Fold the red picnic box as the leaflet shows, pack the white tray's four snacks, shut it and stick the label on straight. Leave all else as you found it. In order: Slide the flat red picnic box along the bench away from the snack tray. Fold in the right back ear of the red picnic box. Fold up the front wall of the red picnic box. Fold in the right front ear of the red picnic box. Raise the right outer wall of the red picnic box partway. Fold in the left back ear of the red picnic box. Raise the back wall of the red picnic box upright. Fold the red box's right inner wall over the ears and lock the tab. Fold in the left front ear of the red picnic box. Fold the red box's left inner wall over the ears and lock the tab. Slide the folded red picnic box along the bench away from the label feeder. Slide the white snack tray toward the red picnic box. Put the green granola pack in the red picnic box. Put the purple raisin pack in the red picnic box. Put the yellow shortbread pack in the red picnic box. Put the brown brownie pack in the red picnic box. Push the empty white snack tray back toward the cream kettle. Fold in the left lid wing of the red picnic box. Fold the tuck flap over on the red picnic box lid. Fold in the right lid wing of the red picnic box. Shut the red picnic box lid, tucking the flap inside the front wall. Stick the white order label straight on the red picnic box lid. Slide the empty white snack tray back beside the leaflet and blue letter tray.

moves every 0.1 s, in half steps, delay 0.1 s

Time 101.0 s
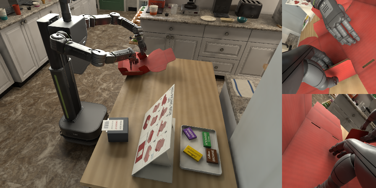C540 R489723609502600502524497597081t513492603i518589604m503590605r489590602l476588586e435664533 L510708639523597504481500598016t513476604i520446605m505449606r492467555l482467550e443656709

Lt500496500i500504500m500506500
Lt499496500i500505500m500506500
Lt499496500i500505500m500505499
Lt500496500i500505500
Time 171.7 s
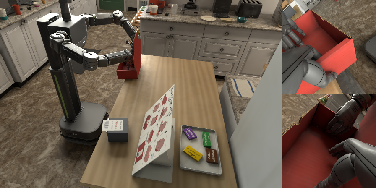C540 R485717586500600500531500595080t513493604i518586605m503585606r489586602l477584588e426660515 L484721625492599514520488597003t515468603i514452604m504452604r489453601l477453591e452649694

hold
hold
R501498498t500501501i500501500l500499500 L504514505t502471484m500507497l500501500
R501484496t500508501i500496500m500495500r500495500l500495502 L505520506500498500500t501485494i502508497m500504499r500501500
R500466493t500513501i500490500m500489500r500489500l500490504 L504526508t500501500i500500501m501500500r500499500l500499500
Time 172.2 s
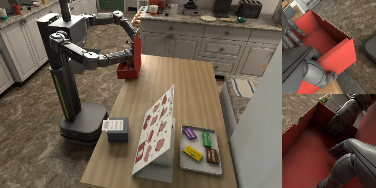C540 R486718586500600500531500595080t513493604i518586605m503585606r489586602l477583588e427660515 L484721625492599514520488597003t515468603i514452604m504452604r489453601l477453591e452649694

R499454492t500511500m500489500r500489500l500488502 L503532510497498500500i499499500m500499500l500498500
R499448492t500508499i500495498m500489499r500489500l500488501 L500530510t499502500i499499500m500499500r500498500l500497500
R494448488500498500500t500508499i500493499m500488500r500489500l500491499 L498524506490498503500t499501499i499498499m500497500r500497500l500497500
R493450485t500511500i500489500m500489500r500489500l500498499 L496524502485498504500t499502500i499496500m500496501r500496500l500496500
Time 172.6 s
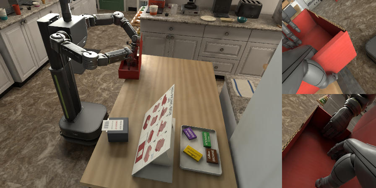C540 R486711584500600500531500595055t513506605i518575605m503573605r489573602l477568592e426657513 L485723625492599512520490597007t515471603i514451604m504451603r489452601l477452591e452651695

R496454482500496500500t500505500i500488500m500495500r500495500l500499500 L497526498478496506500t499510501i500487501m500488502r500493500l499488501
R495458479t500503500i500495500m500496500r500496500e492478487 L495526494476496505500t498513502i500483502m500485503r500492501l500487501
R492464474500494500500t500499500m500499500e490480483 L493528493477496508500t498510501i503480502m500482503r500489502l501491500
R489470467500492500500t500508499i500497500m500497500 L493532490477498508500t499504500i503481502m499482503r500487502l502495499e495540504
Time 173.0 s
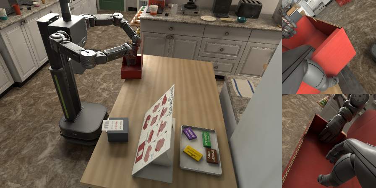C540 R485702581500600500529500596036t513515604i517564605m503563605r489563603l477564592e424652510 L485723623491600501519501598024t514481604i515445603m504445603r489444601l475439592e450655697

R488482459499488502500t500501500i500498500m500499500 L491534491476498510500i503484501m499484503
R487488456499488502500t500505499i500497499m500498499 L493534493477496511500i504490501r500492501
R487500453499488502500t500499500i501500500m500501500 L492534497483496510500i502499500m500493502r500499500
R486508458500488500500i500501500m500501500 L493534500t499499500i499505500m500502501r500504500
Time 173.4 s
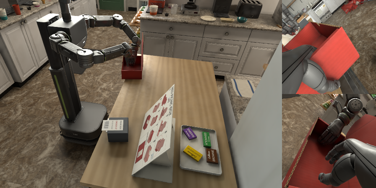C540 R482699574500600500523500597030t513519604i517561605m503561605r489562603l477564592e420652506 L485724621490599488518513598044t513486604i519427605m503431605r489432603l476437591e449659699

R488516462500488500500 Lt499499500i498511500
R490524466500490500500 L493532503497500510500t499499500i499506500m500505500r500503500
R491530471499490502500 L493522507502500511500t499499500i500505500m500505500
R492534477499492502500 L493510510506500509500t500493500m500502500r500502500l502501500
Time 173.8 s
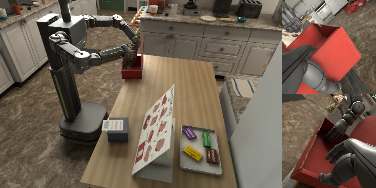C540 R480701568501600500518500598032t513518604i518562605m503562605r489562603l477564592e418654504 L485724620491599486517515597041t513488604i518435605m503433606r489437603l475437591e449659699

R496540485 L493498513511500508500t501479497i499508499m500505499
R497546493 L495488514514500505500t502467490i499514497m501509498
R498548499 L497476515515502503500t503468488i499514496m501510497l501500500
R496548502 L497468510512500501500t501479492i500510498m500509499r500502500l500501500
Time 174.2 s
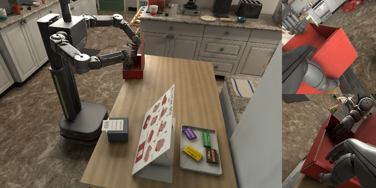C540 R480709565500600500514500599033t512516604i517562605m503562605r489562603l477564592e416658502 L484723622489599494518508598015t514471602i517447603m504439604r490439603l477438591e449656699

R494534501 L498472506507500500500t499493498i500503500r500507500l500507500
Lt498500501i500502500m500501501r500507500
L497492500t498503501i500500501
Li500501500m500500501r500505500l500505500
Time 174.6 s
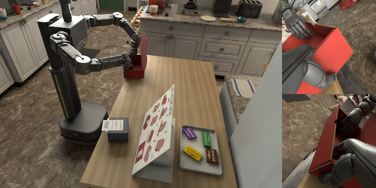C540 R479714565500600500514500599033t512517604i517562605m503562605r489562603l477564592e416660503 L484719624489599498518504598010t514469602i517447604m503446604r490444603l477443592e450653699

Lt499502501i500500501
Lt499505502i500496501m500497501r500498500l500497501
R497500500 L497500500t500508501i500493500m500494500r500490500l500489500
Lt500510501i500493500m500495500r500492500l500491500
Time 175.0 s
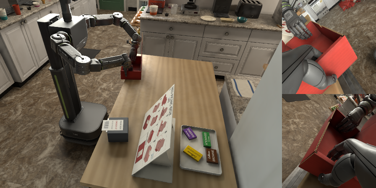C540 R479714565500600500514500599033t513517604i517562605m503562605r489562603l477564592e416660503 L484719624489599498518504598017t513473604i517445605m503443605r489447603l476444592e449653699

R494500501 L494500501i500495500m500496500r500494499l500494499
Lt500505501
Lr500498500
L497500500t500501500
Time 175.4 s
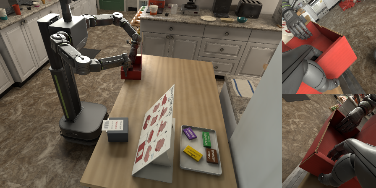C540 R479714565500600500514500599033t513517604i517562605m503562605r489562603l477564592e416660503 L484719624489599498518504598031t513482605i517439605m503439605r489439602l476436591e449653700

hold
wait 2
R507502497500494500500t500504500i500496500m500495500r500494500l500496500e513496512 L501494498502490494500t500495500i500504500m500504500r500505500l501506500
R517504497500490500500 L504492498504480488500
R525508493500486500500t500504500i500496500m500495500r500494500l500496500 L507488497505472484500t500495500i500504500m500504500r500505500l500506500
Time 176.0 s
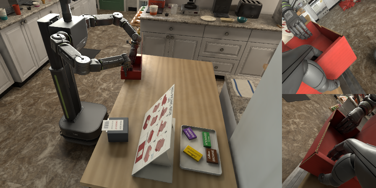C540 R480715565500600500513500599029t513519604i517560605m503559605r489559603l477562592e417660504 L484719624490599498515503599027t513481605i517441605m503440605r489440602l477439591e449652700

R526508494500484500500t500504500i500496500m500495500r500494500l500495500 L507488497506470482500t500496500i500504500m500504500r500506500l500505500e492468514
R526508494500484500500i500496500m500495500r500494500 L504490498502478487500t500496500i500504500m500504500r500505500l500505500e495472506
R525508496501484498500t500503500i500496500m500495500r500494499l500495500 Lt500496500i500504500m500504500r500506500l500504500
R517508497t500503500i500496500m500495500r500494499l500495500 L498498499t500496500i500504500m500504500r500506500l500504500
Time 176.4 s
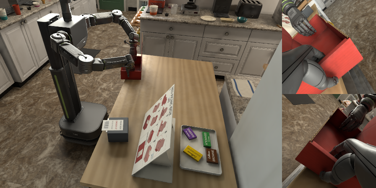C540 R484716564499600500505500600020t513523604i517556605m503554605r489552603l477557592e420660507 L486717623498600500501500600018t513476605i517445605m503445605r489446602l477445591e448648702

Rt500504500i500496500m500495500r500494500l500494500 Lt500496500i500504500m500504500r500506500l500504500
Rt500504500i500496500m500495500r501500500l500494500 Lt500495500i500504500m500504500r500506500l500504500
R498498499t500504500i500495500m500495500r500501500l500494500 Lt500495500i500505500m500505500r500501499l500504500
R498492499t500504500i500495500m500499500l500494500 L497492500t499500500i500505500m500505500l500504500
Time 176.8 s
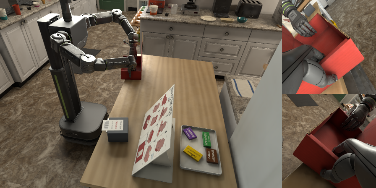C540 R486717564500600500500500600010t513527604i517550605m503548606r490548602l477549592e422662510 L486717623499600500500500600008t513471605i517450605m503450605r489452603l477451591e448647702

R500486497500502500500t500499500i500495500m500500499 L503488500500502500500t500498499i500501500m499500500r501503499
R504486488500510500500i500496500l501499499 L527488487500510500500t501490497i500503498m500501499r500502499l501500500
R508490476500520500500t500508498i500497499m500496499r500499499l501497499 L552492476500520500500t502483494i500506497m500502498l501500500
R513496468500528500500t501515495i500494497m500494498r501498499 L573496464500528500500t502480492i500509496m501505497r500503499l501501500
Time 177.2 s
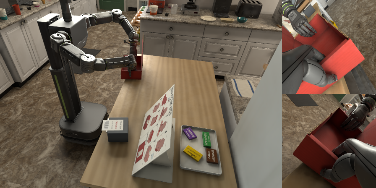C540 R487715563500600500501500600009t513526605i518547606m503548605r489549602l476546592e422661509 L487716623499600500501500600007t513471605i517451606m503451605r489452603l476453592e448647702

R515498466500530500500t502520493i499492496m500493498r501498499l500498499 L575498461500530500500t501482493
R510500475500524500500i499491496l501498499 L553498472
L526498484l501503499
Rm501494497
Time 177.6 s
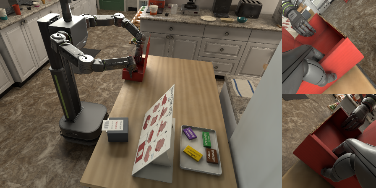C540 R489715558500600500517500599005t513529604i517546605m503546606r490547601l476546592e420661507 L499716617499600500517500599005t513469604i518452605m504451605r489452603l477452592e454652689

hold
hold
hold
hold
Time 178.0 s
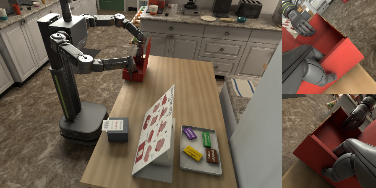C540 R489715558500600500519500598005t513529604i517546605m503546605r490547601l477546592e420661506 L500715616499600500518500598005t513469604i518452605m504451605r489452603l477452592e455653687

B500500501
B503496508
B509490522
R498498499 L500500500500500500500 B516483539
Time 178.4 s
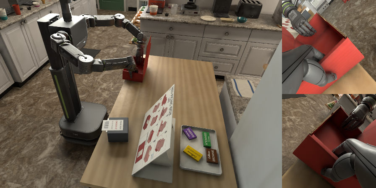C540 R490715558500600500518500598005t513529604i517546605m503546605r490547601l477546592e421661506 L500715617499600500517500598005t513469604i518452605m504451605r489452603l477452592e455653688

B522478553
B527474563
B529471569
B530470572
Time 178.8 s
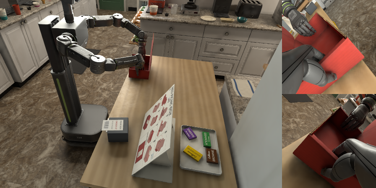C540 R506715570500600500501500600005t513529604i517546605m503546605r490547601l477546592e450661508 L507716630499600500501500600005t513469604i518452605m504451605r489452603l477452592e448653692

B529471570
Ri500493497m500493497 B527474564
L496498502 B522478553
B516484540
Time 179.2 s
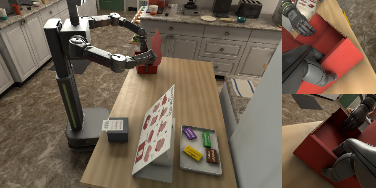C540 R520715585500600500483500599005t513529604i517546605m503546605r490547601l477546592e472661513 L510716644499600500483500599005t513469604i518452605m504451605r489452603l477452592e443653695

B510490525
hold
hold
hold
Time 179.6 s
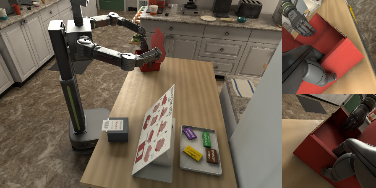C540 R526715593500600500475500597005t513529604i518546605m502546606r490547601l477546592e484660517 L511716651499600500475500597005t513469604i518452605m504451605r489452603l477452592e439652696

hold
hold
hold
Rt502517494m501492496
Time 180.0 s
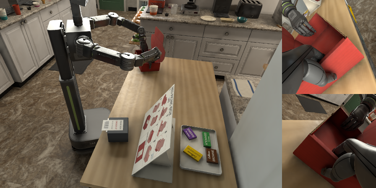C540 R525715593500600500475500597005t513529604i518546605m502546606r490547601l477546592e484661517 L510716651499600500475500597005t513469604i518452605m504451605r489452603l477452592e439653696

hold
hold
hold
R498506499t502516495i500494498 L503504500501502498500t502485495m500504499l502503499
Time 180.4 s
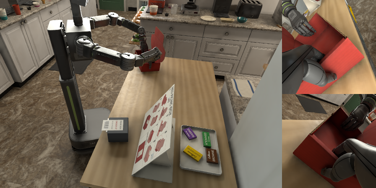C540 R525715593500600500475500597005t513529604i518546605m502546605r490547601l477546592e484661517 L510716651499600500475500597005t513469604i518452605m504451605r489452603l477452592e439653696

R498512496500504500500t501507498i500497499m501497498l500499500 L506508502501504498500t501493498i500504499m500502500r500501500l501501500
R498512496t500499500i499500500m500501500r500501500l500501500 L504508501t500501500i500499500m500499500r500499500l500499500
Ri500501500 Li500499500
Rt500498500i500501500m500501500r500502500l500502500 Lt500501500i500499500m500498500r500498500l500498500
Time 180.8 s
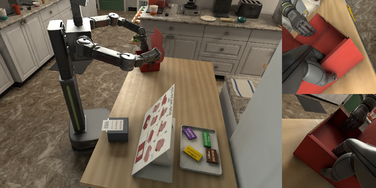C540 R525716593500600500477500597007t513528605i518547605m503547605r490548601l477547592e484661517 L511717651500600500477500597006t513470605i518451605m504451605r489451603l477452592e440654695

R498496499t500498500i500502500m500502500r500503500l500502500 L498494499t500502500i500498500m500498500r500498500l500498500
R498470499t500496500i500504500m500504500r500504500l500504500 L498468499t500504500i500496500m500496500r500496500l500496500
R498440499t500491500i500510500m500510499r500509500l500511500 L498438499t500510500i500490500m500491500r501492499l500492500
R497416498t500487500i500514500m500514499r500512501l500513500 L497414500t500514500i500486500m500486500r501487499l500485500
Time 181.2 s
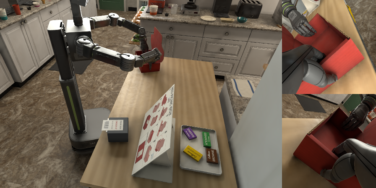C540 R526715593500600500477500597014t512525605i518551605m503551606r490552602l477551592e484660516 L512715651500600500477500597014t513474605i518447605m504447605r489447603l477448592e440652695

R492408497501502498500t500484500i500517500m501514500r500516501l500517500 L495404504t499517500i500483500m500485500r500484500l498483500e494454505
R486412485501512498500t500483500i500518500m501517501r500518500l500516500 L490400520498492499500t499518500i499483500m500483500r500482500l499483499e484450515
R478420472500524500500t500482500i500518500m500519500r500516501l500516498 L483400537498484499500t500519500i499483500m500482500r500481500l501485497
R468442459500536500500t500482499i500516500m500520500r500516500l501513496 L472406566497470500500t500518499i500484499m500481500r500481500l501486496
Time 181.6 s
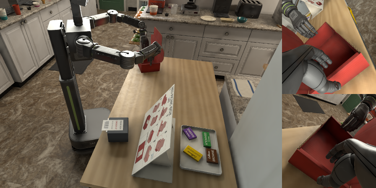C540 R525702592500600500479500598048t512508605i518569606m503568606r490569603l477570593e483655514 L511701652500600500476500597049t512491605i518429606m504430605r489430603l476430592e438646697

R462460453500544500500t500487498i500514498m500516499r500514500l500512494e465468423 L463412589497460500500t500514498i500490499m500487500r500488500l501490496
R459476448500546500500r500511499 L458418605497454500500i500493498r500493499l500493497
R459482448502548501500i500503499l499506497 L456422612497452500500i500497499l499495497e413466548
R460486446502548501500m500501500 L455422613497452500500
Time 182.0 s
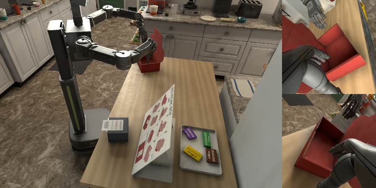C540 R520694584501600500502500600081t512490603i518586605m503589605r490588603l477584588e478649501 L506686665501600499457501590081t512510603i518413605m504411606r489412602l477415587e427639706

R460486446500548503500 L456422612497452500500r500499500
R461486445499548502500 L457418610497452500500
R458486445499548502500 L460414607497452500500
R460486446500548500500 L461410605497452500500
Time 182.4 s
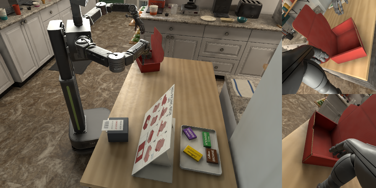C540 R512691574500600500533500594081t512490603i518589604m503590605r490590602l476588586e467646487 L498671686501600497431503572081t512511603i518411604m504411606r489410602l477414587e409634713

R460486446500548500500 L463406602497452500500e451478509
R460486446500548500500 L466402599497454500500e462476505
R462488447502546501500 L467400597497454500500e470472500
R473490463502532501500 L468398595497456500500e478470496
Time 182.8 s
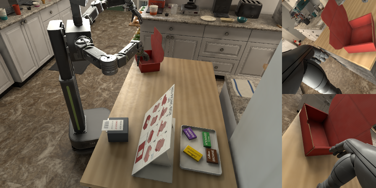C540 R507689566501600500555500583081t512489603i518589604m503590605r490590602l476588586e460646480 L493658701502600495416505554081t512511603i518411604m504411606r489410602l477414587e402632715

R485494479500518500500 L470404589497458500500
L480430565500470500500
R498500499 L490464535
hold
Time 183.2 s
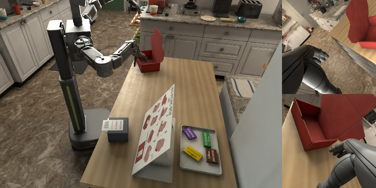C540 R503688562501600500567499575081t512489603i518589604m503590605r490590602l476588586e455646477 L488642716504600493405505532081t512511603i518411604m504411606r489410602l477414587e399628714

hold
hold
L497498498500500500500
L497498498
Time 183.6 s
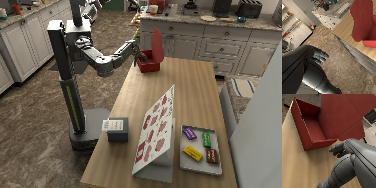C540 R504688562501600500567500575081t512489603i518589604m503590605r490590602l476588586e455646477 L488641718503600494405505530081t512511603i518411604m504411606r489410602l477414587e399627714

B500499497
B501495488
B502490475
B502485462
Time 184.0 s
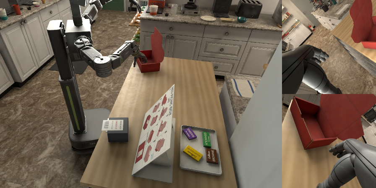C540 R503688559501600500568500573081t512489603i518589604m503590605r490590602l476588586e454646475 L491641715503600494405505532081t512511603i518411604m504411606r489410602l477414587e401627713

R501502491502500501500 B502480451
B503476441
B503473433
B503471427
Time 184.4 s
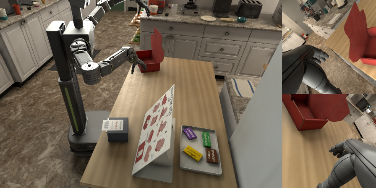C540 R501688531500600500579500562081t512489603i518589604m503590605r490590602l476588586e440646458 L513641687502600494411505546081t512511603i518411604m504411606r489410602l477414587e421627702

B503469424
B503468422
B503469423
B503471427
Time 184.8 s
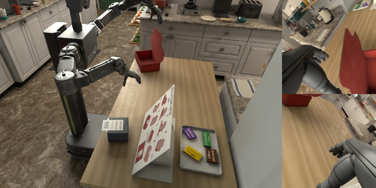C540 R489688493500600500590500543081t512489603i518589604m503590605r490590602l476588586e415646436 L536641643501600493424505565081t512511603i518411604m504411606r489410602l477414587e449627678

B503473433
B502476441
B502480451
B502485463
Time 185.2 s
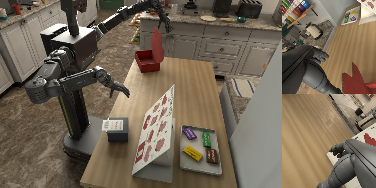C540 R473689463500600500597500525081t512489603i518589604m503590605r490590602l476588586e388646421 L547641601499600494438505578081t512511603i518411604m504411606r489410602l477414587e470627651

B502490476
B501496488
B501498492
B504496485
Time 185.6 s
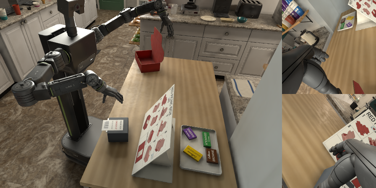C540 R466689454500600500598500518081t512489603i518589604m503590605r490590602l476588586e376646417 L549641587499600494443505582081t512511603i518411604m504411606r489410602l477414587e476627640

B508492472
B512488459
B515485448
B518482438
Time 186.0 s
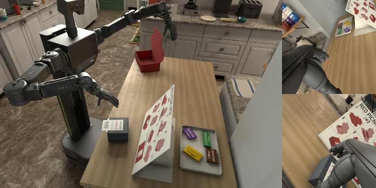C540 R460688443500600500600500509081t512489603i518589604m503590605r490590602l476588586e368646414 L555641568498600493450505587081t512511603i518411604m504411606r489410602l477414587e485627628

B520480431
B521478426
B521477423
B521477422
